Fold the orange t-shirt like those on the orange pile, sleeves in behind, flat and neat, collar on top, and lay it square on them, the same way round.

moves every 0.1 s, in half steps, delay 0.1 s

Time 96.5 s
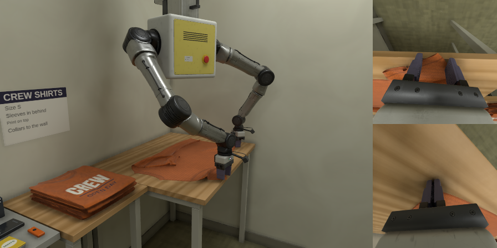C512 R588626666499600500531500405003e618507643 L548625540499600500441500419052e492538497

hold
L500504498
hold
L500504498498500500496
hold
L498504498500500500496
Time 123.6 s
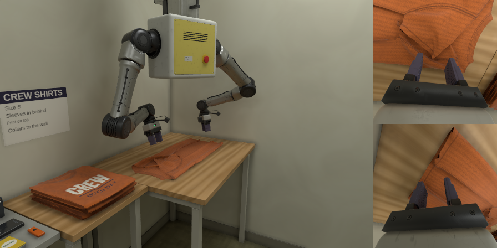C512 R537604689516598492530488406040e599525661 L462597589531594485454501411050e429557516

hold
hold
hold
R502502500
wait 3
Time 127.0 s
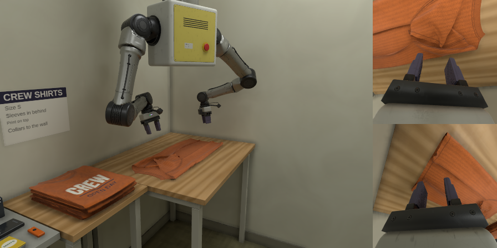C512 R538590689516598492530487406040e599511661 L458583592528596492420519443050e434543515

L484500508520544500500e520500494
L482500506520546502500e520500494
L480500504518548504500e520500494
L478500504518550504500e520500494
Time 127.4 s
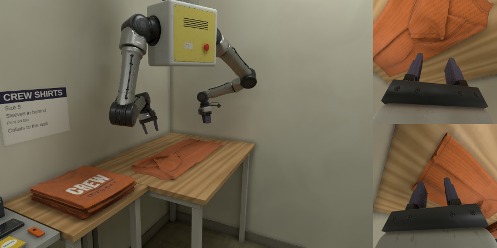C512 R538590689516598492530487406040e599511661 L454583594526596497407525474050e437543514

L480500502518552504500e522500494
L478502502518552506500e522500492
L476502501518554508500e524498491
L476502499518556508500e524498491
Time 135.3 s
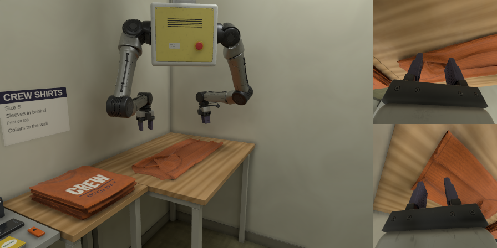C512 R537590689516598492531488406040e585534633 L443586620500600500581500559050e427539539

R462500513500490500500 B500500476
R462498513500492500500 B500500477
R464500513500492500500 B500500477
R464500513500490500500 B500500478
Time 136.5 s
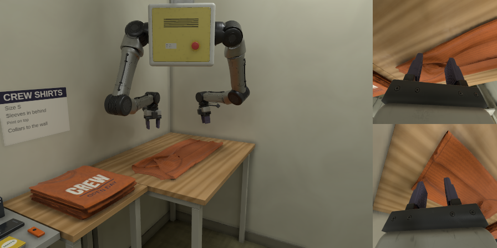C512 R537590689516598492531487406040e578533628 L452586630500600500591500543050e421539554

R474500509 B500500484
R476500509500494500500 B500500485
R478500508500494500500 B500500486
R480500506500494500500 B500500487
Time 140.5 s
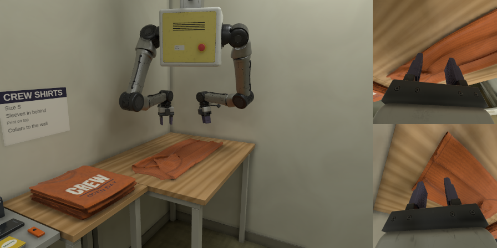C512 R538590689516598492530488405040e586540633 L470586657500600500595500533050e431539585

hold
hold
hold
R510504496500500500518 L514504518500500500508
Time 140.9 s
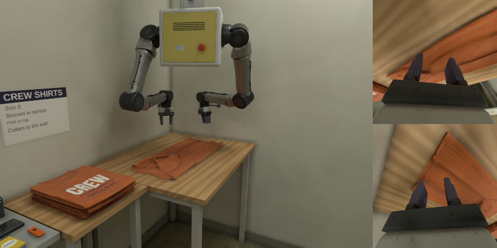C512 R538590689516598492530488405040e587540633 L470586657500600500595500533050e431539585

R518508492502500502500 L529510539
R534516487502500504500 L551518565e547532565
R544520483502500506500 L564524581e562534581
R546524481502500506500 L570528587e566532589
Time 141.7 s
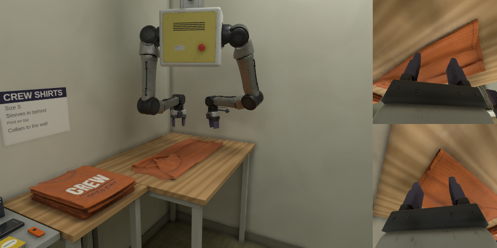C512 R551597683510599495531492405058e598540624 L490595684500600500595500532058e449549611

R534530485504500506500 L549534561e545500565
R530532485502500506500 L545536555e541496559
R528532487502500506500 L541536551e537494555
R528534489504500506500 L537538547e535492553
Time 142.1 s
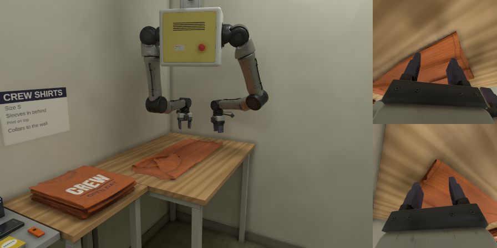C512 R558604680506600497531495405058e603539619 L500602697500600500595500532058e458549625

R526534489 L533540541e533492549
R522536490502500504500 L529540533500502500500
R520534492502500506500 L523538528
R516528496 L516532520
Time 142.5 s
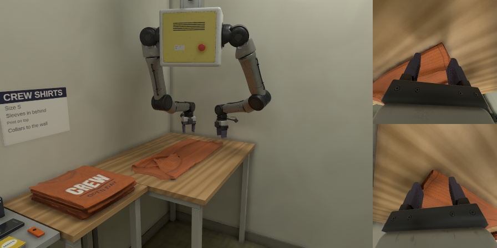C512 R563611678502600499531498405058e606539615 L506611705500600500595500531058e465547636

R510520496502500502500 L512522512
R502510498502500502500 L504512506
hold
hold
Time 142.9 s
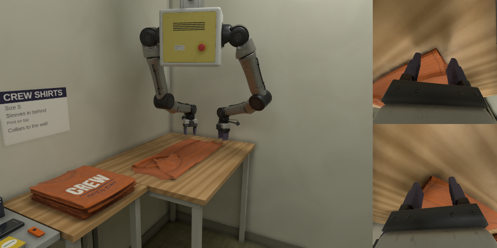C512 R565615677500600500531500405058e607539613 L508615708500600500595500531058e468545641

hold
R498506500 L498506500
R496514502 L498512500
R494520502 L498518500
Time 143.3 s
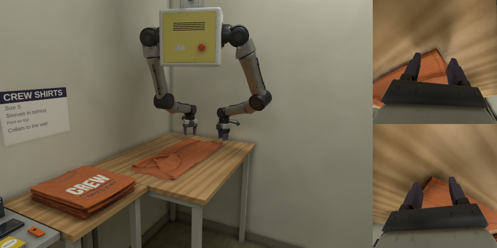C512 R565616677500600500531500405058e606539613 L508616708500600500595500531058e468545641

R494520502 L498520500
R496522502 L500522500
R496522502 L500524498
R496522504 L500522498
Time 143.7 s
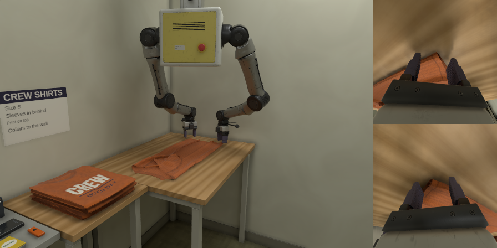C512 R564620678500600500531500405058e604540615 L508620708500600500595500531058e468545642

R496522504 L498522498
R496520502 L500520500
R496516502 L500516500
L500508500
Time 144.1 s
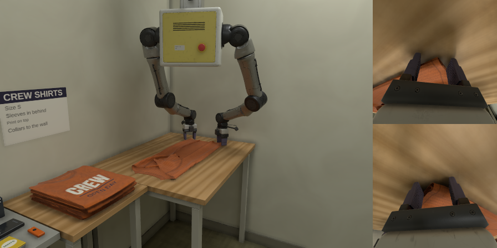C512 R563625678500600500531500405058e601541616 L508625707500600500595500531058e469544644

L500502500500498500500
L500500500
hold
R500502500500500500494 L500502500500500500494
R498502500 L502502498
R496502502 L504502498
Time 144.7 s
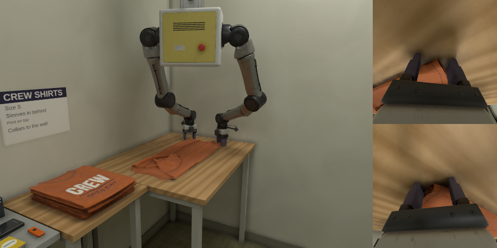C512 R563625679500600500531500405058e600541616 L508625707500600500595500532058e469544644

R494502502 L504502496
R494502502 L504502498500500500494
R496502502500500500494 L504502496
R496502502 L506502496500500500494
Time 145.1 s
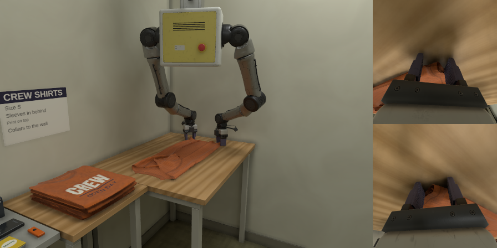C512 R562625679500600500531500405052e599541617 L509625707500600500595500532047e470544644

R494502502500500500494 L506502496
L506502498500500500494
R496502500500500500494 L502502498
L500502498502500500494
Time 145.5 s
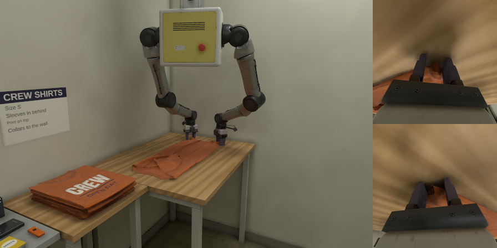C512 R561625680500600500531500405040e599541617 L510625707500600500595500532036e470544644

R498502500500500500494
L500502500500500500494
R500502500500500500494 L500502500
R500502498 L500502500500500502494
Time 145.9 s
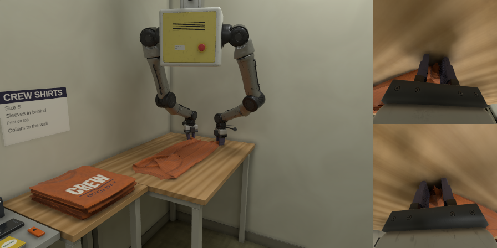C512 R561625680500600500531500405029e599541618 L510625707501600500595500532025e470544644

R500502498500500498494
L500502500500500500494
R498502500500500500494
L498502498500502500495
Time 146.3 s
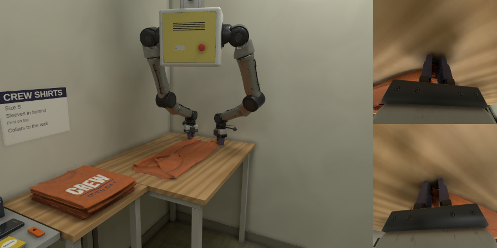C512 R561625680500600500531500405018e599541618 L510625707500600500595500532014e471544644

R500502498500500500496
L498502500500500500497
R500502498500500500497 L498502500
L498502500502500500497
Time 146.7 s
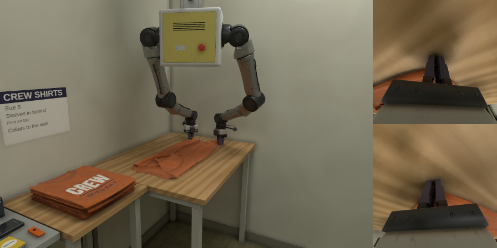C512 R561625680500600500531500405008e599541618 L510625707500600500595500531007e470544644

hold
L498502500500500502500
R500502500500500500497
R500502500500500500504
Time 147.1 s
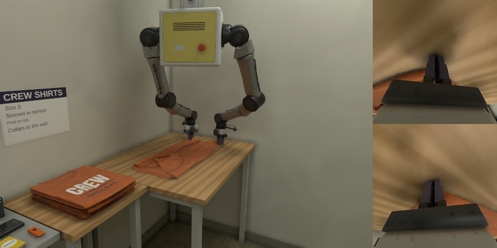C512 R561625680500600500531500405005e599541618 L510625707500600500595500531006e470544644

L498502500500500500504
hold
hold
hold
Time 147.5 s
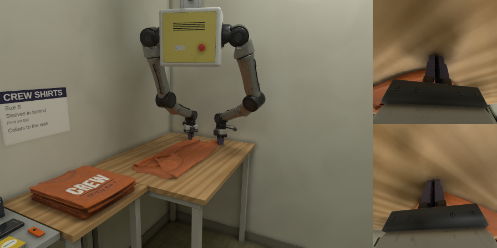C512 R561625680499600500531500405005e599541618 L510625707500600500595500531006e470544644

L498500500
R500498498502500498500 L498498498502500500500
R498492496504500496500 L496492496504500500500
R496484490506500496500 L494484492508500498500
R494476486508498496500 L494476488508500496500
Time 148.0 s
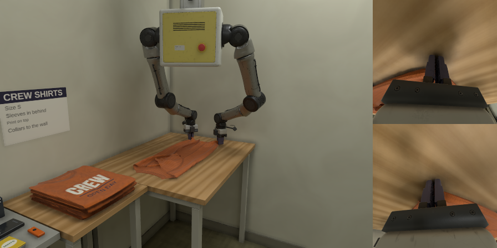C512 R561624679501600502531501405005e599542617 L510624706501600502595499532006e470545643

R492470482510500496500 L490470480508500496500e481512450
R487464476510500496500 L487464476510500496500
R483458472510500494500 L483460472510500496500
R481456468508500494500 L481456470510500496500
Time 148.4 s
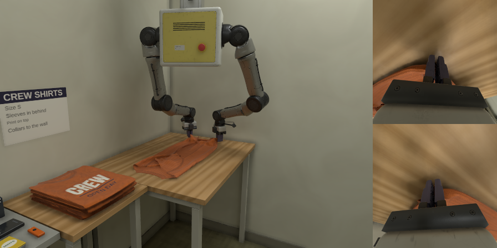C512 R559617675504600509532507405005e602541611 L508617702504600509595494531006e465547633

R479452466510500496500 L481452466510500494500
R481450462510500496500 L479450462510500494500
R479450458510500494500 L477448458510500496500
R475448457510500494500 L475446459510500496500e467500437
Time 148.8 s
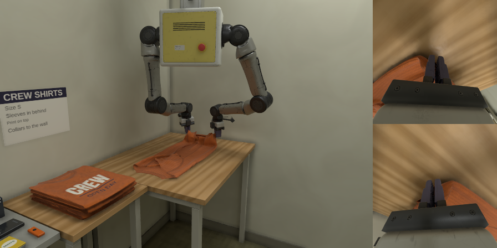C512 R555607667508598516532512406005e606541604 L504607694508598516594488531006e458549620

R475444457510500494500 L473444457510500494500e467496435
R475442455508500496500 L475444455510500494500e465492435
R473442453508500496500 L473444453510500496500e463490437
R473444451510500494500 L471444453510500496500e463488439
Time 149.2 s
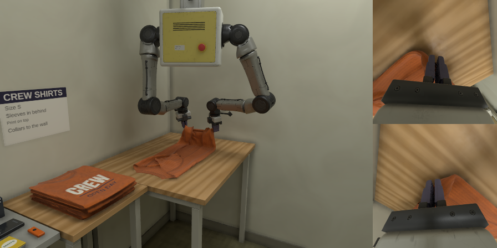C512 R549593657512597523532518407005e607541595 L498593684512596524594481529006e449547603

R473444451510500494500 L471444451510500496500e461484439
R473444451510500494500 L471444451510500494500e461480439
R473448455510500496500 L473448455508500494500e465478443
R477454458508500496500 L475454461508500496500
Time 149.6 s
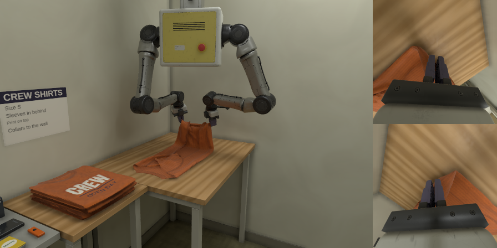C512 R544583648515594529533523409005e606541590 L492583675515594530593476528006e443545594

R483466468506500496500 L483466468506500498500
R488478478504500498500 L490476478504500498500
R494488490 L494488490
hold
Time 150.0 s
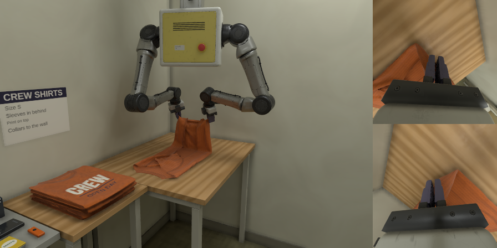C512 R541576641517593533534526410005e604541586 L489576668517593533593474527006e437541585

hold
hold
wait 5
B497501500
B487504500
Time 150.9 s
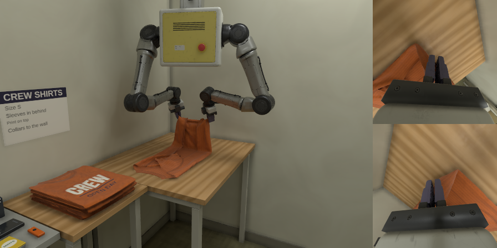C512 R541576641517593533534526410005e604541586 L489576669517593533593474527006e437541585

B473508500
B459511500
B448514500
B442517500
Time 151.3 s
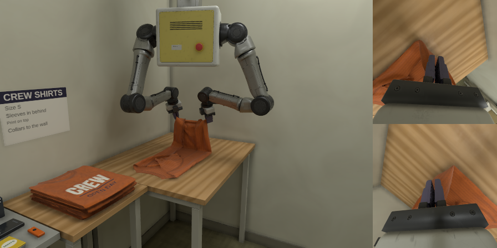C512 R536576633517593533534526410005e599541577 L485576660517593533593474527006e432541576

B441517500
B443516500
B449514500
B459511500
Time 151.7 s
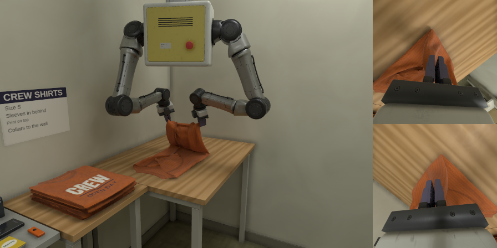C512 R524576610517593533534526410005e587541554 L473576637517593533593474527006e421541553

B473508500
B488504500
hold
hold
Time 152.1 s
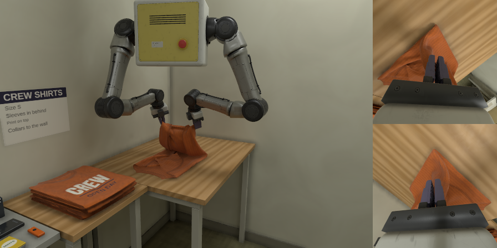C512 R518576597517593533534526410005e581541542 L466576625517593533593474527006e415541541

hold
hold
hold
hold
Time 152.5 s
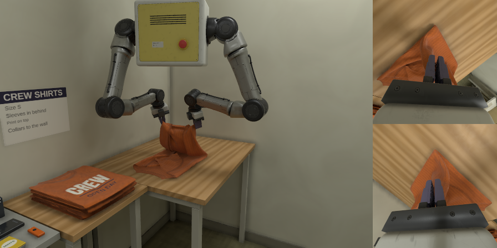C512 R519576599517593533534526410005e582541543 L467576626517593533593474527006e415541542

hold
hold
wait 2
R496506494502500498500 L496504494502500500500
R492512486504500498500 L492512486504502498500
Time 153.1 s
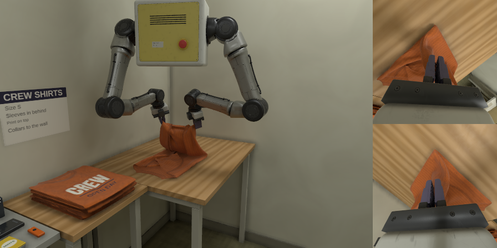C512 R519576598517593533534526410005e582541543 L467576626517593533593474527006e415541542

R485520474506500498500 L485520474506502496500
R483526468508500496500 L481526468508500496500
R481532462510500494500 L479532462510500496500
R479534460512500494500 L477534460510500494500
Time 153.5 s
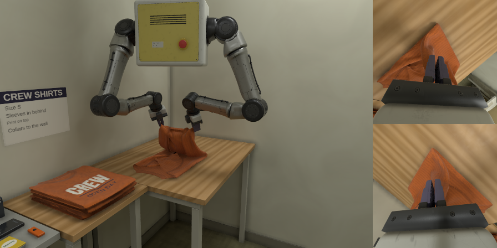C512 R516580594519591537534529411005e580542539 L465580621519591537592471525006e410537536

R477534458512500496500 L477536460512500494500e473464453
R477534460510500496500 L477536460512500494500e479464454
R479534458510500494500 L477534458512500494500
R477534460510500494500 L475534459510500494500
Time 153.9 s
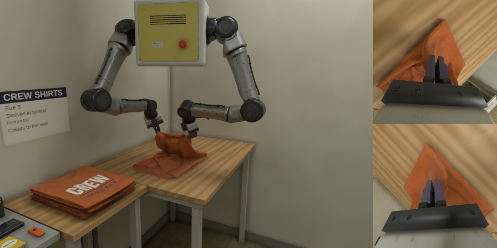C512 R512587586522587544535535413005e577542534 L460587613522587544591465523006e404530527

R475536459510500496500 L475536459510500496500
R477536460512500494500 L477536460510500496500
R479534458512500494500 L477534460512500494500
R477534458510500496500 L475534459512500494500
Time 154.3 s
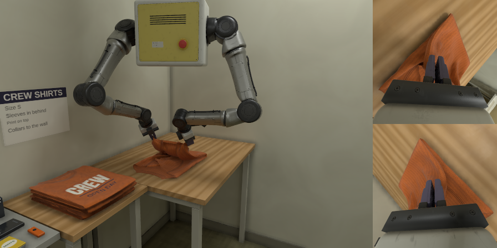C512 R507595577526582551537540416005e572542529 L456595604526582551590460520005e400523520

R477536458510500496500 L477534458510500494500
R479536458510500494500 L477536458510500494500
R477534460510500494500 L477536460510500496500
R477534458510500494500 L477534460510500496500
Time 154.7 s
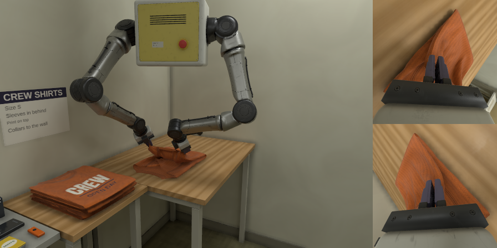C512 R503602569529577557539545420005e565542525 L451602596529577557588455516005e400518514

R479532460510500496500 L479532460510500496500
R481530464510500496500 L479530464510498496500
R485522474 L485524472508498496500
R490516482504500498500e482504502 L490516482
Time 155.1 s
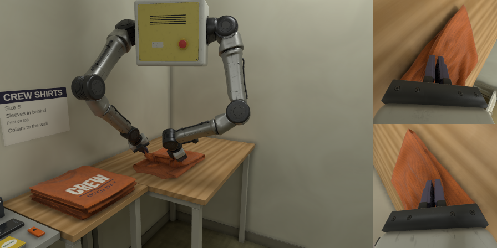C512 R498609560532571563540550423005e558543522 L446609588531571563586451513005e405516510

L494508492
hold
R502500500
hold
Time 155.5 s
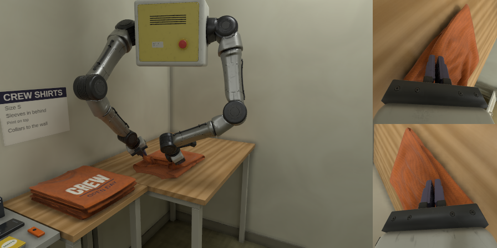C512 R497611558532569564540551424005e555543523 L445611585532570564586450512005e407516509

hold
hold
L500500502
hold
L500500502502500498500
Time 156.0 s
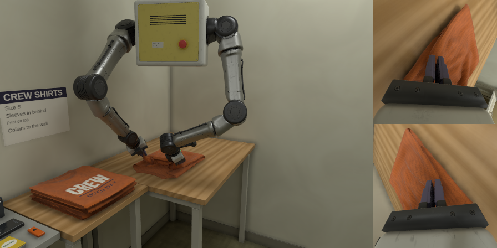C512 R497611558532570564541551424005e555543523 L445611585532570564586450513005e407516509

hold
L500500500500500500500
hold
R498500498502500498500 L500500498500502500500
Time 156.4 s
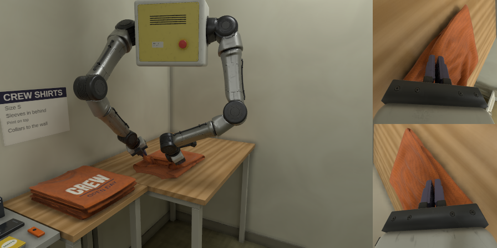C512 R497611558532570564541551424005e555543523 L445611585532569564585449512005e407516509

R496502492 L496502492504502500500
R494504486504498496500 L492504488506500498500
R494504482508498496500 L492506482508500496500
R492504482510500496500 L492506482508500496500
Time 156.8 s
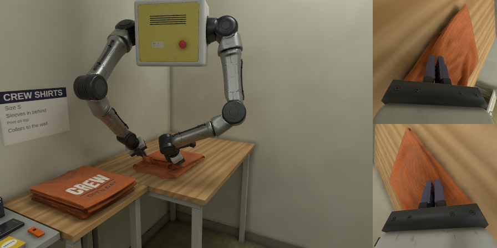C512 R496612557533568565542551425005e554543522 L444612584533568566585448511005e407516509

R490504482510500496500 L490504480508500496500
R492506480508500496500 L490504480510500496500
R494506480508500496500 L490506480510500496500
R492506480508500496500 L490506480508500496500
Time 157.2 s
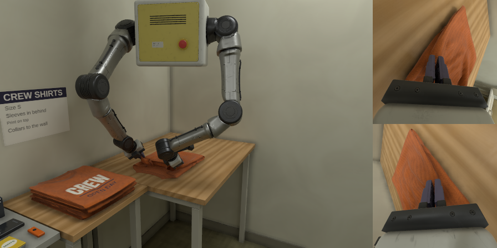C512 R495613553535562570544555429005e549543521 L443613580535562570583445507005e410515507

R492506480508500494500 L488504480508500496500e500500500
R492504482508500496500 L490504482508500496500
R494504486508500496500 L492504486508500496500
R498502492 L496502492
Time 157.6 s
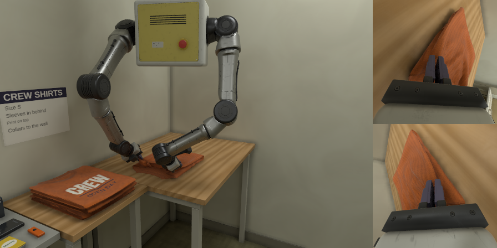C512 R493614549537556574546558432005e544543520 L440614576537557573582442504005e411515507

L498502496
R500500498
hold
hold
